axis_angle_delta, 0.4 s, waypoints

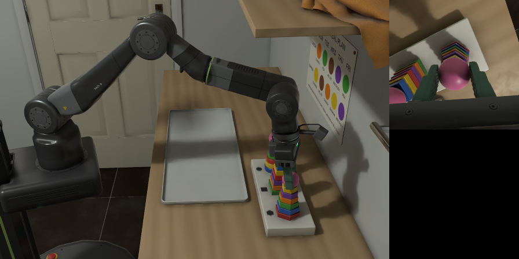R 646 -451 947, 14 -10 -99, -61 -79 0, 42. Base. Camera 154 -1232 1619, 25 83 -50, 95 -30 -3

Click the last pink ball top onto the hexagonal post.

position: 0.0 0.0 0.2; gripper: 6.0
